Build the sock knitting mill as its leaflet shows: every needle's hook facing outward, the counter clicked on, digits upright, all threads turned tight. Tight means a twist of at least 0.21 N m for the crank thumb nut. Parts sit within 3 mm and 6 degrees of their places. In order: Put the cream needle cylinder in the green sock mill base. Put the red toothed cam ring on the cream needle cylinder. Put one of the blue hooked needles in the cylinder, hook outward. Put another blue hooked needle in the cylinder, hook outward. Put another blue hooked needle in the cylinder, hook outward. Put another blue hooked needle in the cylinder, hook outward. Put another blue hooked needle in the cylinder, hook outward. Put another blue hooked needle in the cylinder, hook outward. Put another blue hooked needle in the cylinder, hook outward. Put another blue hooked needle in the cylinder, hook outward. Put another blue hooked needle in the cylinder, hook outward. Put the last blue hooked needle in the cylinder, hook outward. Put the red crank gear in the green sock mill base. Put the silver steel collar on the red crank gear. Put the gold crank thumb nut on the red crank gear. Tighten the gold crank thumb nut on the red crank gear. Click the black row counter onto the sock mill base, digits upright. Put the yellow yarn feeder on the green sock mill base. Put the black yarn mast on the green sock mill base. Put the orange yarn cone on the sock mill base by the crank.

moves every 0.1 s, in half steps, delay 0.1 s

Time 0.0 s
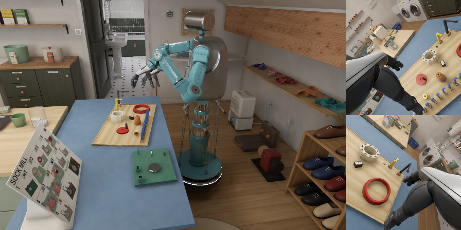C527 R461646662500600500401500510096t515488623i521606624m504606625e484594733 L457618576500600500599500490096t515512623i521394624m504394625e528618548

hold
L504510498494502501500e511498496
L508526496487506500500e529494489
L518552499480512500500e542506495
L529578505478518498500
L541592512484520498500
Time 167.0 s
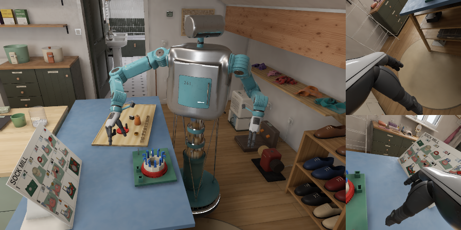C527 R427662502522595479439497421063t515494625i515600626m506543574e414608602 L615677522502599515529486594096t515512623i521394624m504394625e636633607

R439522604513550510500
R449524610515552510500
R463526616515552510500
R475530620515550507500
R486532621515550504500
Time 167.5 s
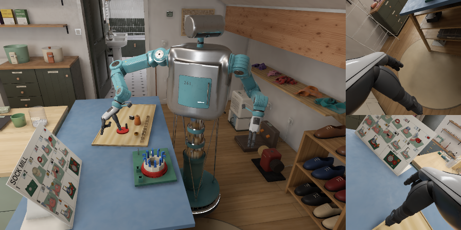C527 R413670535504599485408497461063t515494625i515600626m506543574e412602618 L615677522502599515529486594096t515512623i521394624m504394625e636633607

R499536621516548502500
R512538621516544502500
R520542620516542500500
R528544613514538498500
R534548600514532498500
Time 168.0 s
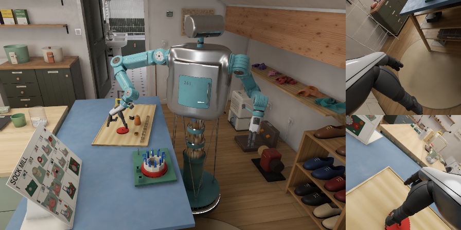C527 R416679563499600495400499495063t515494625i515600626m506543574e413598625 L615677522502599515529486594096t515512623i521394624m504394625e636633607

R527546572510524500500
R520538543506514499500
R509522517
hold
R502502501501500498500
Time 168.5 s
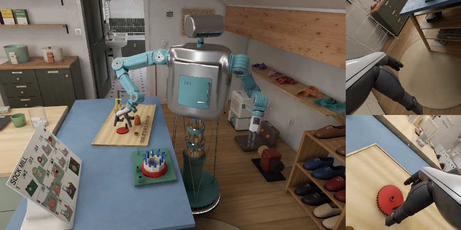C527 R420686574499600500400499507063t515494625i515600626m506543574e414602626 L615677522502599515529485594096t515512623i521394624m504394625e636633607

hold
R498502499
R495510494e499504492
R493520489501498498500
R496528492
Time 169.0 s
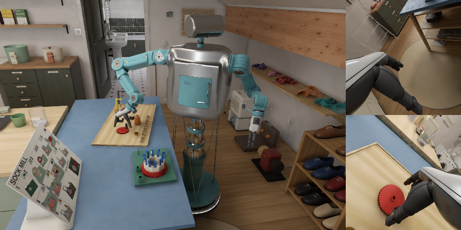C527 R420688573500600500400500507063t515494625i515600626m506543574e414602625 L615677522502599515529485594096t515512623i521394624m504394625e636633607

R500530497
R500520500
hold
hold
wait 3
R499498502
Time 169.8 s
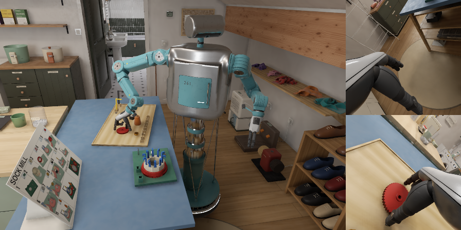C527 R419692573500600500400500506063t515494625i515600626m506543574e415605624 L615677522502599515529485594096t515512623i521394624m504394625e636633607

hold
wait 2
R501502498
R501508498
R500512500
R499510502
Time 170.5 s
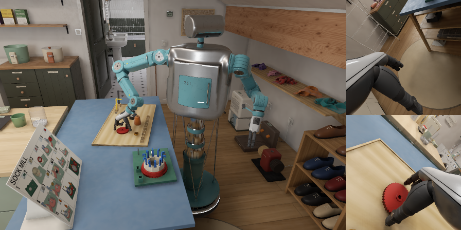C527 R419694573500600500400500506063t515493625i515600626m506543574e415606624 L615677522502599515529485594096t515512623i521394624m504394625e636633607

R500506500
R500500500t500504501i500498501
Rt500509502i500492502m500500497
Rt500513502i500488502
Ri500490502m500500497
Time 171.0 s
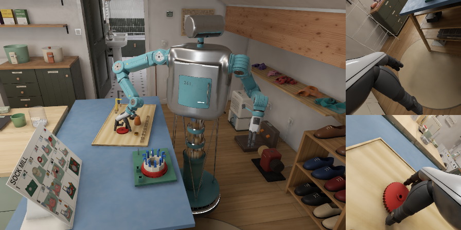C527 R419694573500600500400500506058t515497626i515596627m506543573e415606624 L615677522502599515529485594096t515512623i521394624m504394625e636633607

Rm500500497
Rt500508501i500493501m500500497
Rt501511501i501490501m500500497
R500502500t501513501i501488501m500500497
Rt501513501i501487501m500500497
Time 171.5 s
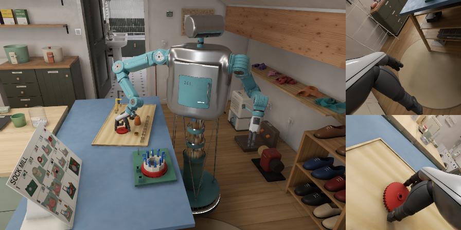C527 R419693573500600500400500506052t515501626i515592627m506544568e415606624 L615677522502599515529485594096t515512623i521394624m504394625e636633607

R500502500t501513500i501487501m500500497
Rm500500497
Ri500486501m500501498
R502498501t500513501m500501498
R502488501
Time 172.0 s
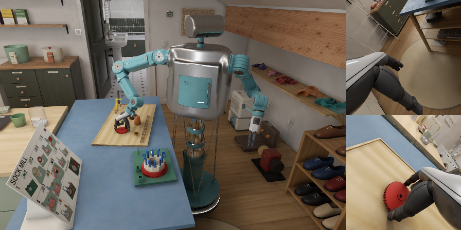C527 R419693573500600500400500506051t515502626i515592627m507544563e415606624 L615677522502599515529485594096t515512623i521394624m504394625e636633607

R500478500
R498472499
R500474500t500514500
R500484500
hold
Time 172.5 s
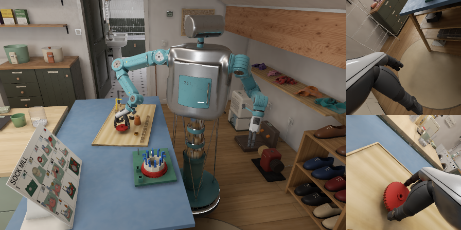C527 R419688573500600500400500506051t515503626i515592627m507545563e414602625 L615677522502599515529485594096t515512623i521394624m504394625e636633607

hold
R501498498i501485500
R507484491500498500500
R516468480500492500500
R533460455500480500500t499516500
R550462433500470500500
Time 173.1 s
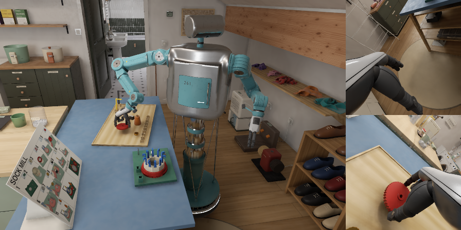C527 R422683570500600500400500502051t515502625i515591627m507545563e414603624 L615677522502599515529485594096t515512623i521394624m504394625e636633607

R562466417502466501500
R567472410502462501500
R571478409500460500500
R571482409500460500500e521548428
R570486407500460500500e525542423
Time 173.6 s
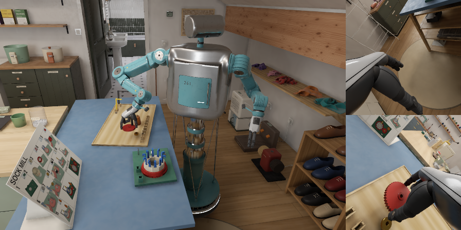C527 R439675547499600501405500468050t514503625i515592626m507545563e418617608 L615677522502599515529485594096t515512623i521394624m504394625e636633607

R571488406500460500500e529536421
R573492407500460500500e532532421
R573496407499460502500e533524422
R571502409497460500500
R569506409498460499500
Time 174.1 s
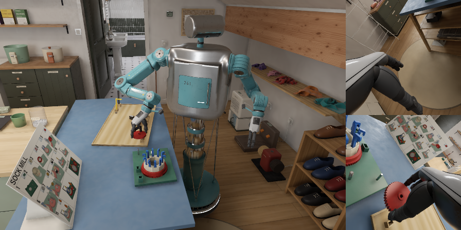C527 R458673522498600501423499436050t514503625i515592626m507545563e427625587 L615677522502599515529485594096t515512623i521394624m504394625e636633607

R565514414500464500500
R560522423500468500500t501515500i501484500
R542528446498476499500
R522528472498486499500e512504484
R507518491e504500495
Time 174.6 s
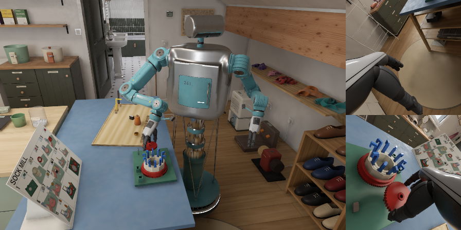C527 R473679502497600501445499416050t514502625i515591626m507545563e436628575 L615677522502599515529485594096t515512623i521394624m504394625e636633607

R502508497
R500502500498500499500
hold
R499500502
R505500504502502501500
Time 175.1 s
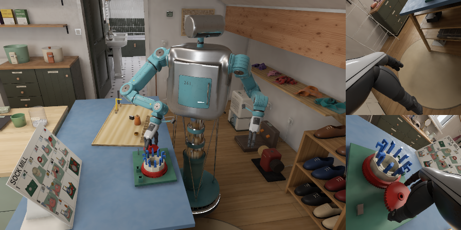C527 R473680502498600500445499416050t515502625i515591626m507545563e436628575 L615677522502599515529485594096t515512623i521394624m504394625e636633607

R509500505506502502500
R508502503506502502500
R502508501
R500512500
R500512500
